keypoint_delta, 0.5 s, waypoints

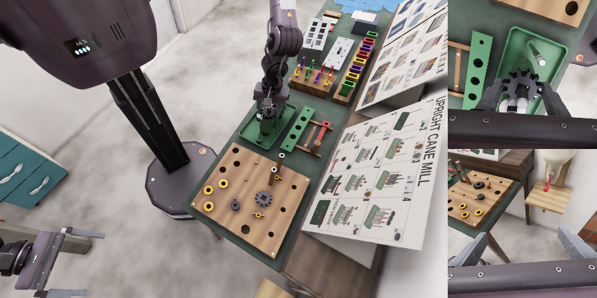R -371 553 26, 82 57 -4, -5 0 -100, 110. L 113 646 536, 0 100 0, -94 1 35, 59. Base. Camera 766, -8 86 51, 100 9 0

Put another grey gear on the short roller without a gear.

R500500500 L499505500489500505513499495 B500500500
